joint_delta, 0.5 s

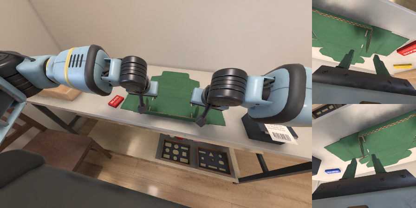R joints 126 32 -91 116 60 -87 91, 549 -102 98, 53 -1 -85, 8 100 4, 44. L joints 127 37 -92 117 61 -85 85, 554 134 98, 53 2 -85, -6 100 -2, 58. Torso joints 311. Base. Camera 219 18 430, 65 15 -74, 22 -98 0

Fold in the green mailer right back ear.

R465506598209791541199500 L488382564100738431171551 B500500500
